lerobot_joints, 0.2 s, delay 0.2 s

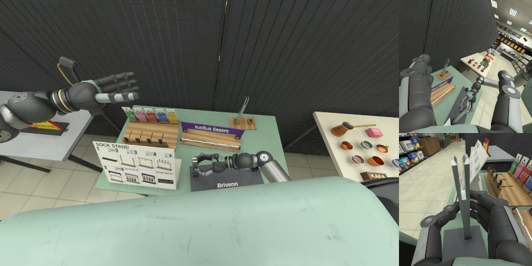R joints -15 25 -11 106 -66 3 93, 325 -13 210, 11 95 -30, 99 -11 2, 11, tips 0 -17 144, 23 12 146, 0 12 146, -23 12 146. L joints -27 132 -18 129 58 28 -156, 454 158 597, 29 -95 -7, -88 -30 38, 126, tips 0 76 145, 23 -74 147, 0 -74 147, -23 -74 147. Torso joints 906. Base. Head -6 59. Camera 120 -6 867, 51 -5 -86, -10 -99 0
{"right_j1.pos": -14.8, "right_j2.pos": 24.8, "right_j3.pos": -11.0, "right_j4.pos": 106.2, "right_j5.pos": -66.4, "right_j6.pos": 3.2, "right_j7.pos": 93.1, "right_grip.pos": 9, "right_thumb_x.pos": 0.0, "right_thumb_y.pos": -16.8, "right_thumb_z.pos": 143.7, "right_index_x.pos": 23.0, "right_index_y.pos": 12.1, "right_index_z.pos": 146.1, "right_middle_x.pos": 0.0, "right_middle_y.pos": 12.2, "right_middle_z.pos": 146.2, "right_ring_x.pos": -23.0, "right_ring_y.pos": 12.4, "right_ring_z.pos": 146.3, "left_j1.pos": -26.9, "left_j2.pos": 132.4, "left_j3.pos": -18.2, "left_j4.pos": 129.3, "left_j5.pos": 58.4, "left_j6.pos": 28.1, "left_j7.pos": -156.0, "left_grip.pos": 100, "left_thumb_x.pos": 0.0, "left_thumb_y.pos": 75.7, "left_thumb_z.pos": 144.9, "left_index_x.pos": 23.0, "left_index_y.pos": -74.1, "left_index_z.pos": 146.5, "left_middle_x.pos": 0.0, "left_middle_y.pos": -74.1, "left_middle_z.pos": 146.5, "left_ring_x.pos": -23.0, "left_ring_y.pos": -74.1, "left_ring_z.pos": 146.5, "t1.pos": 905.8, "forward.pos": 0.0, "left.pos": 0.0, "turn_left.pos": 0.0, "pan.pos": -6.0, "tilt.pos": 59.0}

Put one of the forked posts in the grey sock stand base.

{"right_j1.pos": -13.9, "right_j2.pos": 24.3, "right_j3.pos": -12.6, "right_j4.pos": 101.3, "right_j5.pos": -65.6, "right_j6.pos": 4.1, "right_j7.pos": 89.2, "right_grip.pos": 0, "right_thumb_x.pos": 0.0, "right_thumb_y.pos": 15.2, "right_thumb_z.pos": 125.6, "right_index_x.pos": 23.0, "right_index_y.pos": -6.9, "right_index_z.pos": 137.2, "right_middle_x.pos": 0.0, "right_middle_y.pos": -6.8, "right_middle_z.pos": 137.2, "right_ring_x.pos": -23.0, "right_ring_y.pos": -6.7, "right_ring_z.pos": 137.2, "left_j1.pos": -27.1, "left_j2.pos": 132.4, "left_j3.pos": -18.0, "left_j4.pos": 129.1, "left_j5.pos": 58.4, "left_j6.pos": 28.1, "left_j7.pos": -155.9, "left_grip.pos": 100, "left_thumb_x.pos": 0.0, "left_thumb_y.pos": 75.7, "left_thumb_z.pos": 144.9, "left_index_x.pos": 23.0, "left_index_y.pos": -74.1, "left_index_z.pos": 146.5, "left_middle_x.pos": 0.0, "left_middle_y.pos": -74.1, "left_middle_z.pos": 146.5, "left_ring_x.pos": -23.0, "left_ring_y.pos": -74.1, "left_ring_z.pos": 146.5, "t1.pos": 905.7, "forward.pos": 0.0, "left.pos": 0.0, "turn_left.pos": 0.0, "pan.pos": -6.0, "tilt.pos": 59.0}
